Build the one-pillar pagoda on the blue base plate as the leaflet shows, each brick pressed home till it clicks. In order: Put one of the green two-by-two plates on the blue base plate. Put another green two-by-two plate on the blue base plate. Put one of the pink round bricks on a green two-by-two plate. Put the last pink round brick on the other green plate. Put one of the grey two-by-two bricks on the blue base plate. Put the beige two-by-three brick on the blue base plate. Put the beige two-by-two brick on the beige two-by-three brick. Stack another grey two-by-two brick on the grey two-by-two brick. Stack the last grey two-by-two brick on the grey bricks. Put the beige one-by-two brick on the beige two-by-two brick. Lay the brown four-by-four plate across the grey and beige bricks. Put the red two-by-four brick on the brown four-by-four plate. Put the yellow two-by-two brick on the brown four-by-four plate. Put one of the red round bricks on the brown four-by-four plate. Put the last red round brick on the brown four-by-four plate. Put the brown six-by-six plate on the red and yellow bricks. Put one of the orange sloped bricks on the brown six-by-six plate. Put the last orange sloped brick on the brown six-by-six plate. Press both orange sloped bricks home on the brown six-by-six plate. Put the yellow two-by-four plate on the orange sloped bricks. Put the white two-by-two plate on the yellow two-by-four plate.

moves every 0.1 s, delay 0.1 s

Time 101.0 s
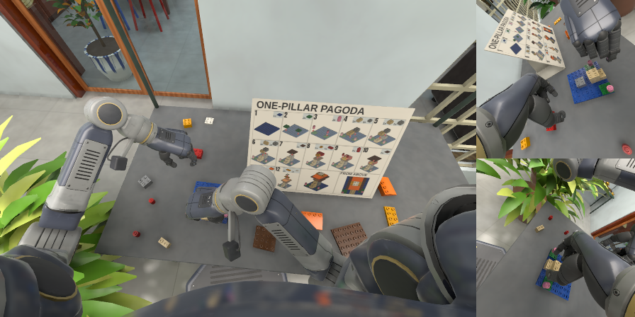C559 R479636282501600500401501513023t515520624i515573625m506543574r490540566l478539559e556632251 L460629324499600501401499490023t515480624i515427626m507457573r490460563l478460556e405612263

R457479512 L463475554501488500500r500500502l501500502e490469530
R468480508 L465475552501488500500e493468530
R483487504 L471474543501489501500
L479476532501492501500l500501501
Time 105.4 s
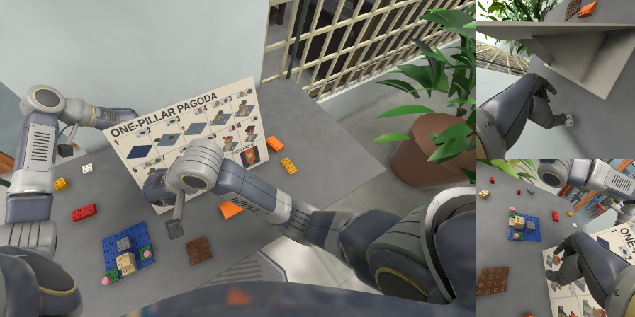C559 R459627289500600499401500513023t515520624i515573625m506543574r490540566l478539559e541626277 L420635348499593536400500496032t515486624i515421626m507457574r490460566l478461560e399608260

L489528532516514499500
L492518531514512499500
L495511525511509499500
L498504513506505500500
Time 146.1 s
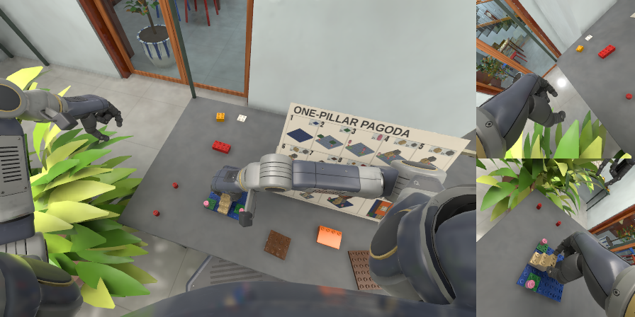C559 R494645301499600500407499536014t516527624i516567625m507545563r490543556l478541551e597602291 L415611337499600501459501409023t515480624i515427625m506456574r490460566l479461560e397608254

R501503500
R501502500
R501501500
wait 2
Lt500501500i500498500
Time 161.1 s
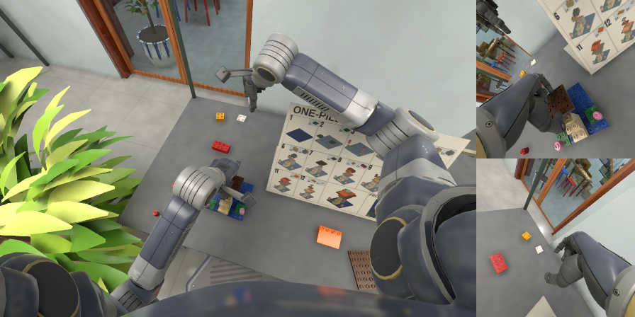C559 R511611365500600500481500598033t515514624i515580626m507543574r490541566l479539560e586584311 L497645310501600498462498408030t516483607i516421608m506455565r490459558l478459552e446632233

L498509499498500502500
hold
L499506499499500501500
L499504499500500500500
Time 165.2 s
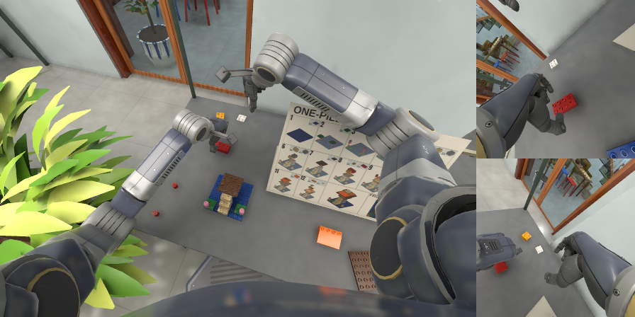C559 R512611365500600500481500598033t515514624i515580626m507543574r490541566l479539560e586584310 L486652354500600500464500407026t516482608i517425608m506456574r490459566l479461560e428621271

L500507499t501493500
L500507499t499503500i500501500
L500506499t499503499i500503499m500500498r500500498l500500498
L500505499t500500499i500502500m500500501r500501500l500501500
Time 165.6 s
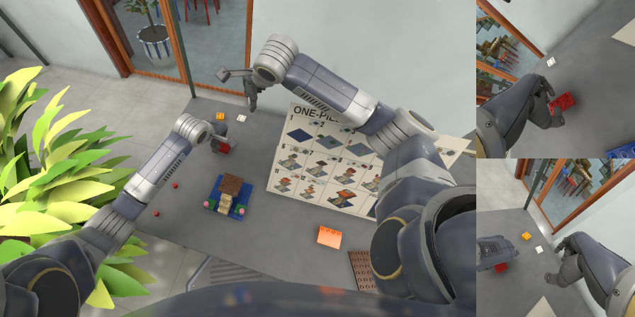C559 R512611365500600500481500598033t515514624i515580626m507543574r490541566l479539560e586584310 L486655354500600500463500407015t517474607i517432608m506456574r490459566l479461560e429621271

L499504499t501497500
L499504499t501496501l500500501
L500504499t500499500i500502500m499500500
L500504499t500498499i501504499m500500497r500499498l501499498
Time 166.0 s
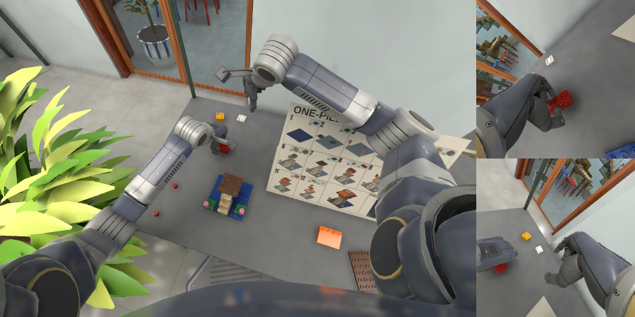C559 R512611365500600500481500598033t515514624i515580626m507543574r490541566l479539560e586584310 L486657354500600500463500407014t517474606i517434608m506456574r490460566l479461560e429622270

L500503499t500500499i500501500m500500499r500499500l501500500
L500502499t500499500i499498500m500500501r500500501
Li499497501l500500501
L500501499
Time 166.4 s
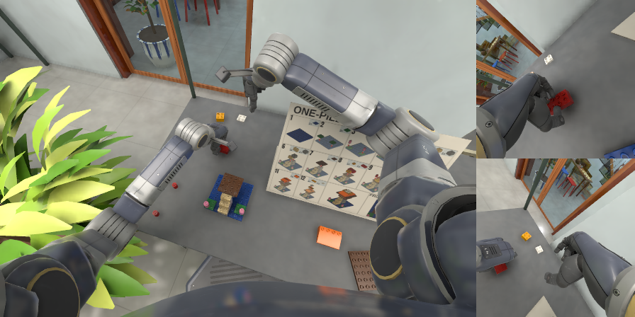C559 R512611365500600500481500598033t515514624i515580626m507543574r490541566l479539560e586584310 L486658354500600500463500407011t517472606i518436607m506456573r490460565l479461559e429622269

hold
Li499497501
hold
Li499497502
Lt501496501i500502502
Li500504501
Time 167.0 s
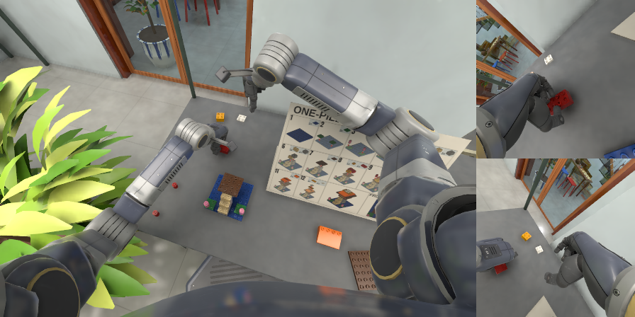C559 R511611365500600500481500598033t515514624i515580626m507543574r490541566l479539560e586584310 L486658354500600500463500407011t517472606i518435607m506456574r490460566l479461560e429622269

Lt500496500i500504501
Lt500501499i501505500
Li500501500
Lt500498499i500502499m500500499r500500499l500500499
Lt501496499i500502499m500500497r500500497l500500497
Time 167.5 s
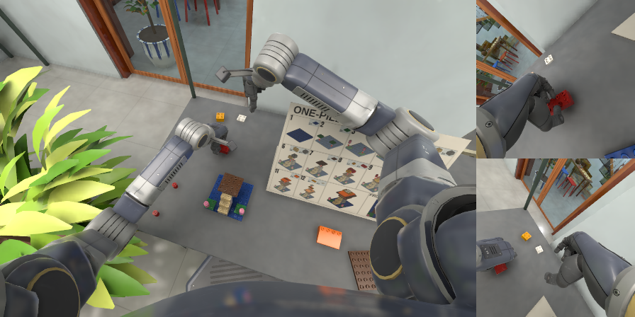C559 R511611365500600500481500598033t515514624i515580626m507543574r490541566l479539560e586584310 L486658354500600500463500407009t517471606i518438607m506456574r490460566l479461560e429622269

Lt501495498
Li501503499m500500497r500500497l501500497
Lt501497499m500500497r500500497l501499498
Lm500500497l501499498
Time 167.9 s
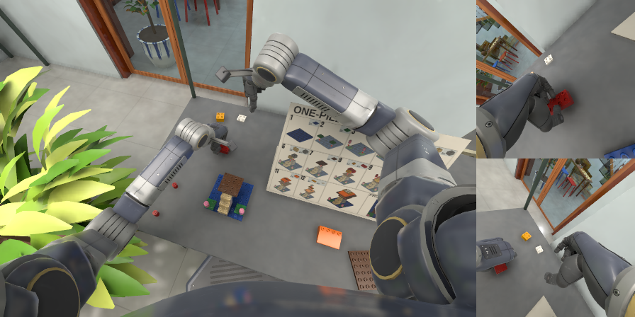C559 R512611365500600500481500598033t515514624i515580626m507543574r490541566l479539560e586584310 L486658354500600500463500407008t517470606i518438607m506456571r490460563l479461557e429622269

Li500504499m500500497r500500497l500500498
hold
L500500499m500500497r500499498l500499498
L500496499
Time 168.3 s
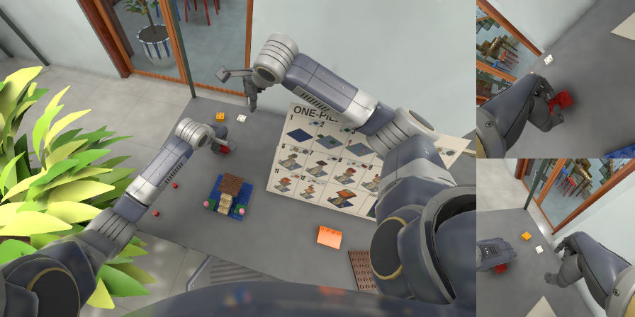C559 R512611365500600500481500598033t515514624i515580626m507543574r490541566l479539560e586584310 L486658354500600500463500407008t517470607i518438607m506456567r490460559l479460554e429622269

L501489496
L506478485m500499499r500499499
L512469471500499500500t501496498i501504498l500500499
L518464456e503505491
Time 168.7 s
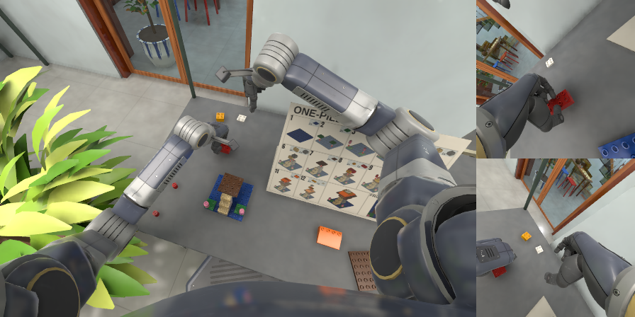C559 R512611365500600500481500598033t515514624i515580626m507543574r490541566l479539560e586584310 L488652350500600500463500407008t518470607i518438608m506456565r490459558l479459553e429622269

L520463445e504506489
L518470440500499500500e507509483
L514480441e510510478
L509489450e509510477
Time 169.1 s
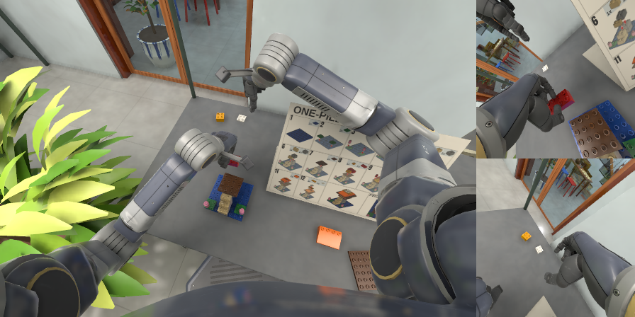C559 R512611365500600500481500598033t515514624i515580626m507543574r490541566l479539560e586584310 L496638327500600501465501406008t518470607i518438608m506455565r490458558l478459552e431626263

L505496463
L502503480
L501506493t499497499r499499500
Lt499498499i500503499m500500501l500500501
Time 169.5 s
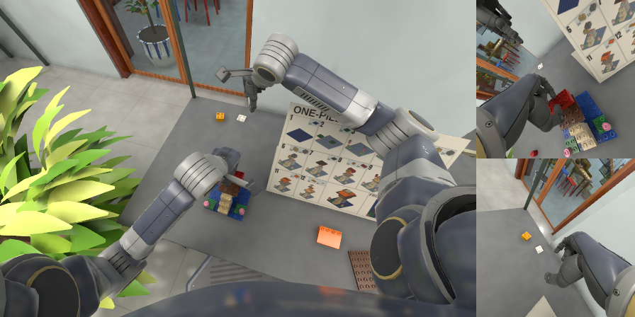C559 R511611365500600500481500598033t515514624i515580626m507543574r490541566l479539560e586584311 L498637314500600501465501406008t518470607i518438608m506455565r490458558l478459552e435629253

Lm500501502r500500501l500500502
L499500499r500501502
Lm500500502l501501502
hold
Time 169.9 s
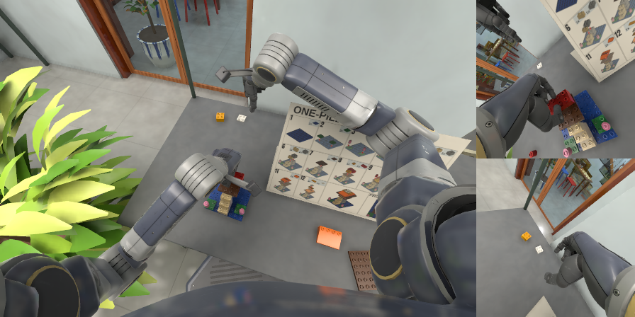C559 R511611365500600500481500598033t515514624i515580626m507543574r490541566l479539560e586584310 L498638314500600500465500406008t518470607i518438608m506456566r490459559l478459554e435630252

hold
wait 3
L500502498501502500500
L500503498503503500500
L500503499
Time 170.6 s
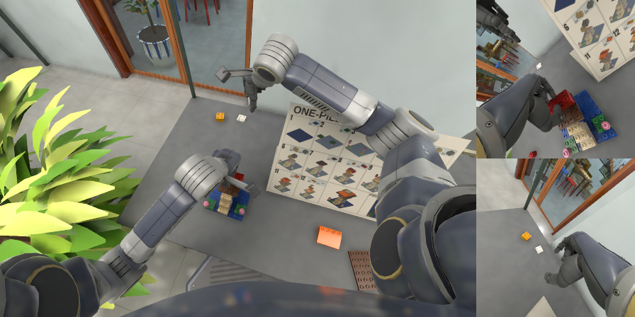C559 R511611365500600500481500598033t515514624i515580626m507543574r490541566l479539560e586584310 L498639314500600502463502407008t518470607i518438608m506456567r490459560l479460555e436630248

L500502499501501500500
L500501499
hold
L500500500
hold
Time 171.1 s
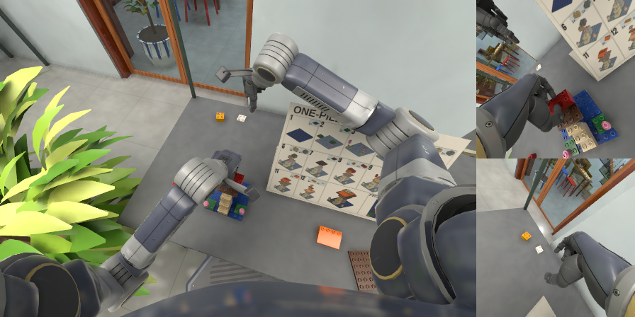C559 R511611365500600500481500598033t515514624i515580626m507543574r490541566l479539560e586584310 L498639314500600503462503408008t518470607i518438608m506456567r490459560l479460555e437631247

L498500500
L497500499
L499500497
L500500496
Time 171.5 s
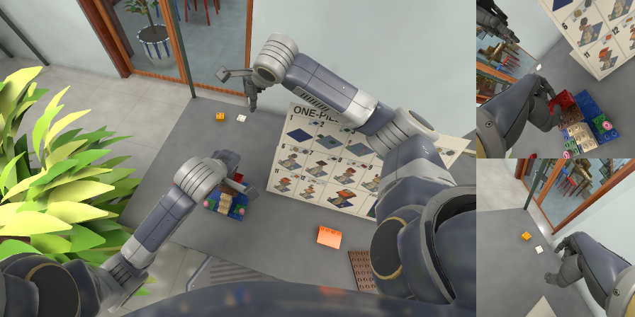C559 R511611365500600500481500598033t515514624i515580626m507543574r490541566l479539560e586584310 L498639314500600503462503408008t518470607i518438608m506456567r490459560l479460555e437631246

L502500498
hold
L501500501
L499501501
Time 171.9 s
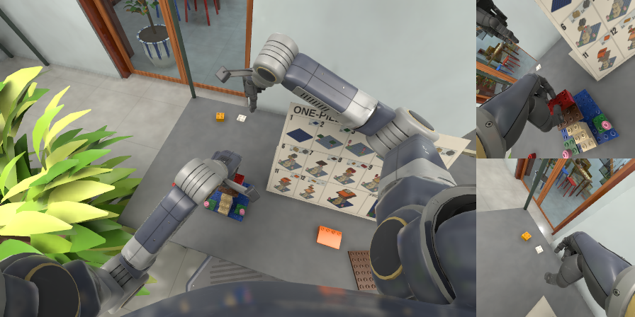C559 R511611365500600500481500598033t515514624i515580626m507543574r490541566l479539560e586584310 L498639314500600503462503408008t518469607i518438608m506456567r490459560l479460555e437631246

L498505499499500501500
L498510497497500502500
L498515497496500502500
L498519496495500502500
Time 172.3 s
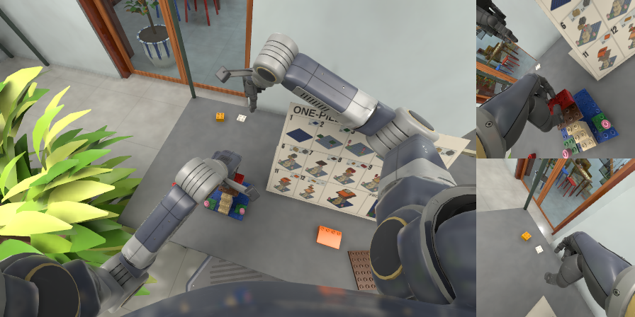C559 R511611365500600500481500598033t515514624i515580626m507543574r490541566l479539560e586584311 L498640314499600502462501408008t518469606i518437607m506456567r490459560l479460555e437631247

L498517496t500498500i501505500
L498517497t500498500m500500499r500499499l500499499
L498513497498500502500i501507501m500500498
L499508498499500501500r500499498l500499498
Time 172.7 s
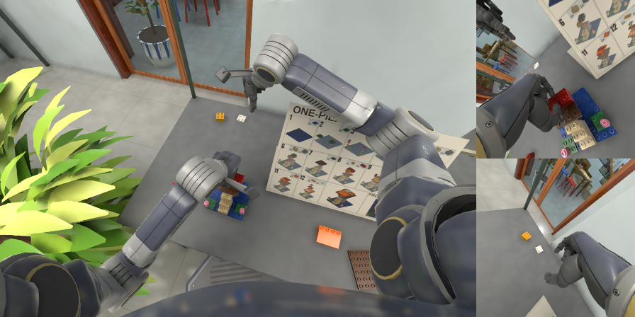C559 R511611366500600500481500598033t515514624i515580626m507543574r490541566l479539560e586585311 L498642314499600500462500408008t518468604i518435605m506456567r490459560l479460554e437631247

L499503499501500500500m500500498
L499499499502500499500t500497500
L499499499
hold
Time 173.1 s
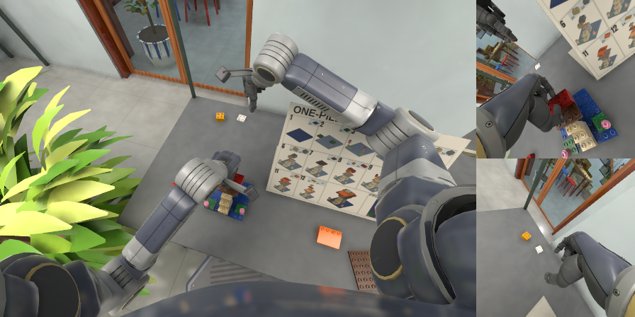C559 R511611365500600500481500598033t515514624i515580626m507543574r490541566l479539560e586584311 L498641314500600502462502408008t518469606i518437607m506456565r490458558l478459553e438631245

hold
hold
R491512509500502500500 L500500499t500497499i500504499
R481524520500505500500 L500499499t500499500i500501500
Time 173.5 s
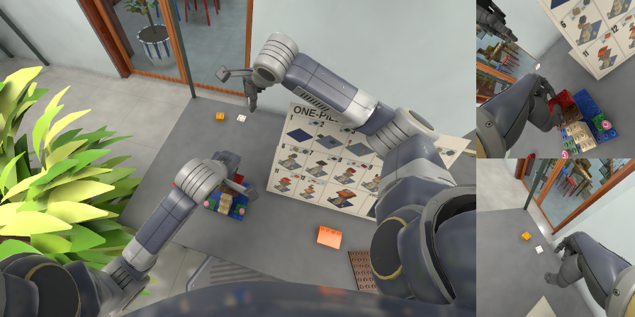C559 R511612366500600500481500598033t515514624i515580626m507543574r490541566l479539560e586584311 L498641314500600503462502408008t518469606i518438608m506456565r490458558l478459552e438631245

R471529529500507500500 L500499499t500501500i500499500
R464528536500508500500 L499497499t500503500i500497500
R460530538501509500500e448497515 L499493499t500504501i500496500
R460533537501509500500e444494512 L498489500t500502500m500501503r500500502l500500502
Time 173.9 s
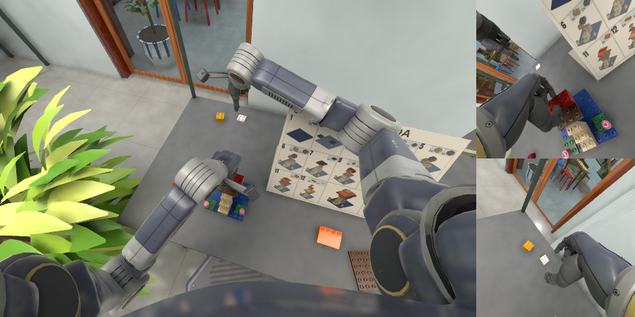C559 R498625379500600499492501600033t515514624i515580626m507543574r490541566l479539560e572586315 L498640314500600502462502408011t518471607i518436608m506456565r490458558l478459552e437631246

R465537530501508500500 L490489504m500501506r500501505l500501504
R473538522502506500500 L479491509m500500506r500500504e492498503
R486533511 L467495514m500500506r500500503e493500493
R496526503501501501500 L458499516r500500502l500500502e496501486
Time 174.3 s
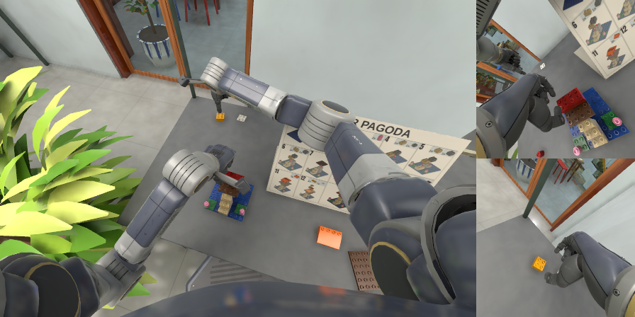C559 R485641391501600499502501600033t515514624i515580626m507543574r490541566l479539560e550585318 L492636317500600502462502408013t518473607i518434608m506456571r490458562l478460556e435630249

R500518500 L454505515r500500502
R501511499 L455509513m500500501
L462510509r500501501l501500501
R501501499 L471508505r500501501
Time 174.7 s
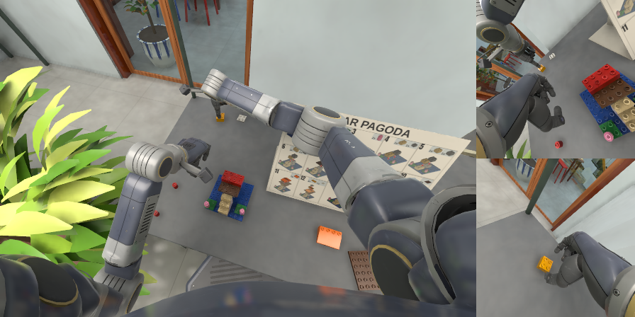C559 R484648392500600500502500600033t515514624i515580626m507543574r490541566l479539560e547588317 L470639324500600502462502408013t518473607i518434608m506457574r490459564l478460558e437631239

L484505502
Lr500501501l500501501
hold
hold
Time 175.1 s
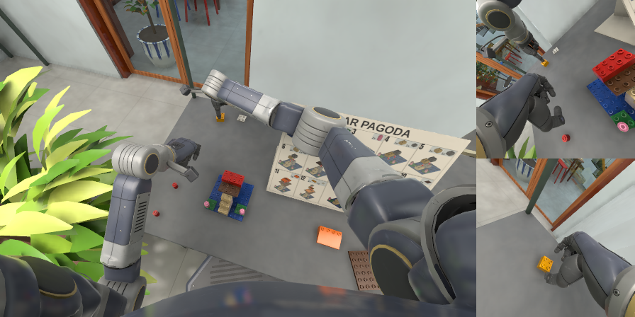C559 R485648392500600500502500600033t515514624i515580626m507543574r490541566l479539560e547588317 L466640325500600502462502408013t518473607i518434608m506457574r490460565l478460559e439632238

hold
Ll501500500
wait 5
R501499499
hold
hold
hold
R500507499t500505501i500495500
R500515500
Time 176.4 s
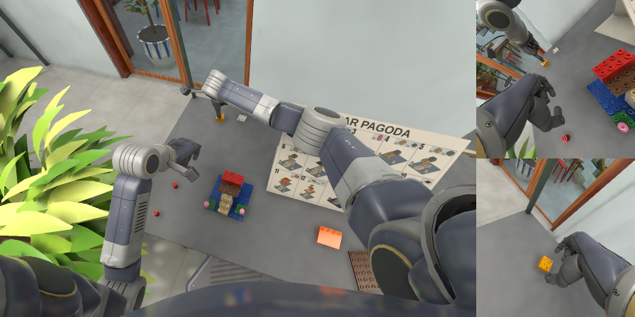C559 R485648392500600500502500600033t515514624i515580626m507543574r490541566l479539560e547588317 L466640325500600502462502408013t518473607i518434608m506457574r490460566l479461559e439632238

R500516500t500505500i500494500
R501512500t500505500i500494500 Li499500500
R501509499t500505500i500494500
R500506498i500494500
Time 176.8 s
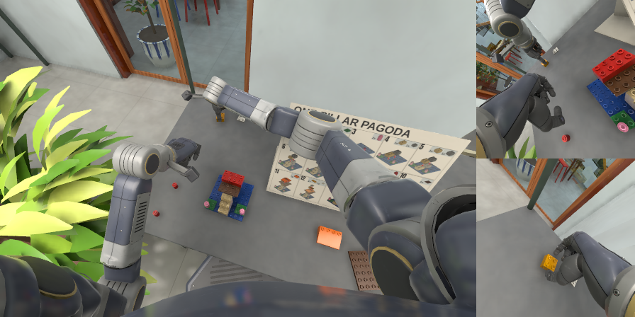C559 R485654392500600500502500600023t516520625i515573626m507543574r490541566l479539560e545590315 L466640325500600502462502408013t518473607i518434608m506457574r490460566l479461559e439632238

R500502499t500505500i500494500
Rt499505500i500494500
Rt500502499i500497499
Rt500510497i501490497m500500499r500500499l500500499
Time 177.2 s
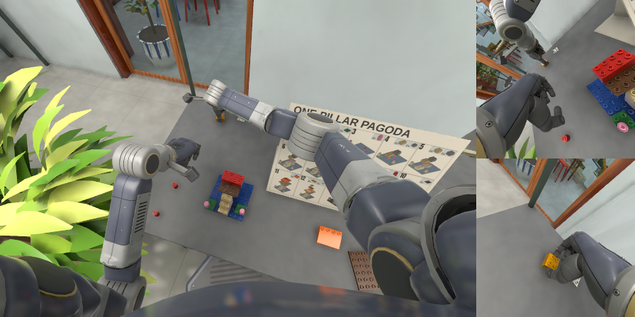C559 R485656392500600500502500600017t515524625i515567626m507543574r490541566l479539560e544591315 L466640325500600502462502408013t518473607i517434608m506457574r490460566l479461559e439632238

Rt502519495i503482494m500500497r500500497l501500497
Rt502525493i503478492
Rt502524493m500500497r500500497l501501497
Ri504477492m500500497r500500497l501500497
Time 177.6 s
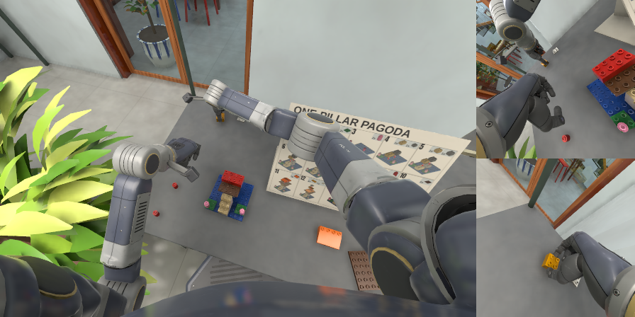C559 R485656392500600500502500600014t515525624i515566625m507543571r490540563l479539557e544591315 L466640325500600502462502408013t518473607i517434608m506457574r490460566l479461559e439632238

Rm500500497l500500498
Rm500500497r500500497l500500498
hold
Rm500500497r500501497l500501498
